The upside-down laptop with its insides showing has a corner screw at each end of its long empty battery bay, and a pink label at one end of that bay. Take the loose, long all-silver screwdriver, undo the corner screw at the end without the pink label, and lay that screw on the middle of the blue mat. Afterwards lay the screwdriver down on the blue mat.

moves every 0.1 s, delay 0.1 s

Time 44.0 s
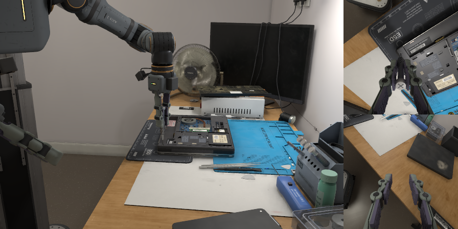C517 R444558372566568531561475425036e358547414 L489580480500600500546500589013e466524559

L499501501500553500500
L499501501500564500500
L499501501500549500500
hold
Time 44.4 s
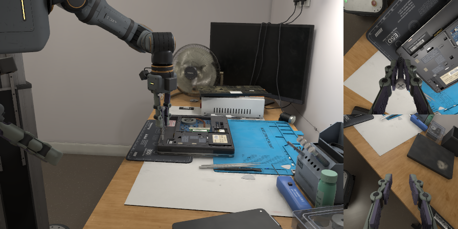C517 R443558372566568531561475425036e358547414 L489580480500600500583500555013e465524558

R499499500
hold
hold
hold
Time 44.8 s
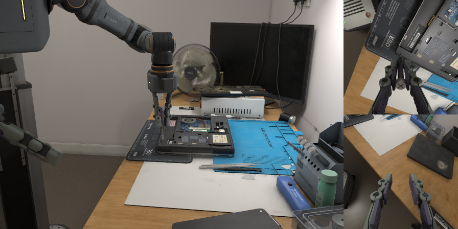C517 R443558372566568531561475425036e358547413 L489580480500600500590500543013e465525558

L499502501
L499503501
L499504501
L499505502500497500500
L499506502500478501500
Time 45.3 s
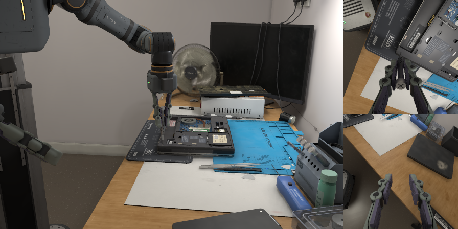C517 R443558372566568531561475425036e358547413 L489580480500600500590500543013e465525558

L499506502500456501500
L499506502500438501500
L500506502500430500500
L500506502500428500500
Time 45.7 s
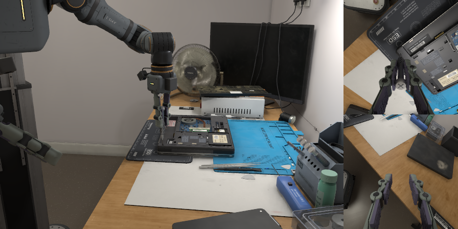C517 R443558372566568531561475425036e358547413 L489580480500600500559500580013e465525558

L500506502500427500500
L500506502500427500500
L500506502500427500500
L500506502500428501500
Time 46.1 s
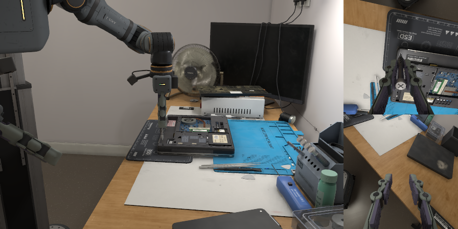C517 R443558372566568531561475425036e358547413 L489580480501600500470500595013e465526558

L500506502500428501500
L500506502500427501500
L500505503500427500500
L500505503500427500500
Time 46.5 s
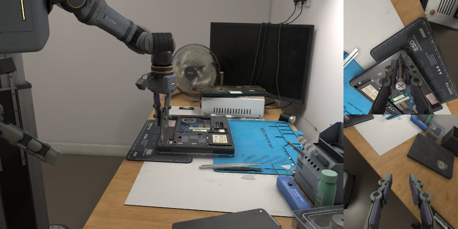C517 R443558372566568531561475425036e358547413 L489580480500600500414500551013e465526558

L500505503500427500500
L500505502501427500500
L500505502501428500500
L500505502501428500500
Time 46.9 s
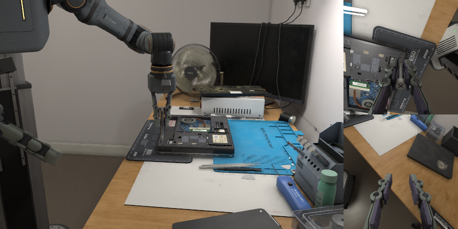C517 R443558372566568531561475425036e358547413 L489580480500600500408500460013e465527558

L500505503500428500500
L500505503500427500500
L500505503500427500500
L500505503500427501500
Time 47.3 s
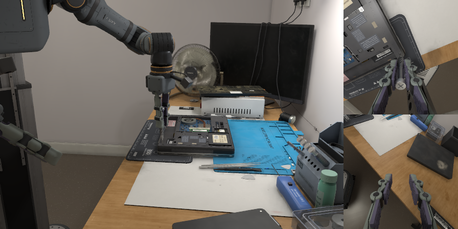C517 R443558372566568531561475425036e358547413 L489580480500600500458500409013e465526558

L500505503500427501500
L500505503500427500500
L500505503501428500500
L500505503501428500500
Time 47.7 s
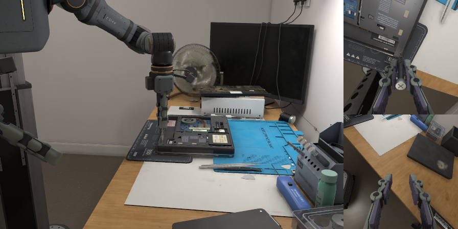C517 R443558372566568531561475425036e358547413 L489580480500600500549500413013e465526558

L500505503500428501500
L500505503500427500500
L500504503500431500500
L500498503501450500500
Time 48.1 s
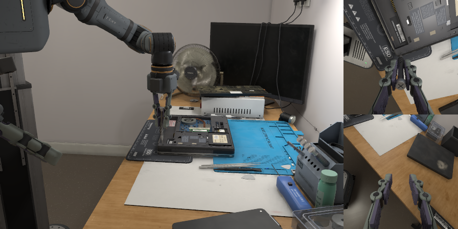C517 R443558372566568531561475425036e358547413 L489580480500600499597500477013e465525558

L500492502501477500500
L500491502501513500500
L499492502500543499500
L498495502500562500500
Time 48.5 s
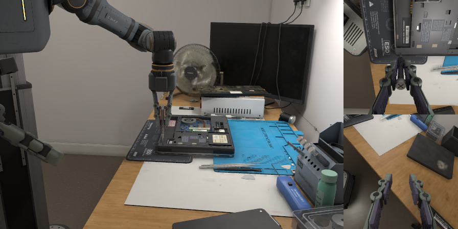C517 R444558371566568531561475425036e358547413 L489579480500600500599500487013e466523559

L498498501500570500500
L499499501500572500500
L499499501500572500500
L499499501500572500500
